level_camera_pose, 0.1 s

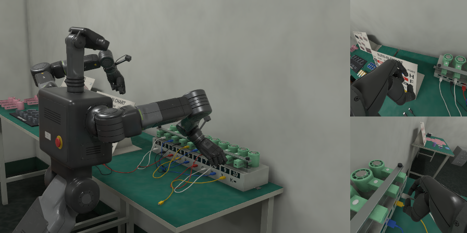R 203 676 1835, 36 90 26, 63 -3 -78, 2, tips 18 34 106, 19 57 108, 7 44 65, -10 42 58, -22 41 53. L -254 455 2231, 27 96 -11, -5 -10 -99, 13, tips 17 -27 107, 17 -67 108, 7 -43 74, -10 -40 66, -22 -40 59. Base. Camera 776, 0 25 97, 100 -1 0
R551669709536590526563497422002t500500500i500500500m500500500r500500500l500500500 L437614808527596489495490401013t500500500i500500500m500500500r500500500l500500500 B500500500

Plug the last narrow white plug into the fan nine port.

R551669709536590526563497422000t500502499i501495497l500500501
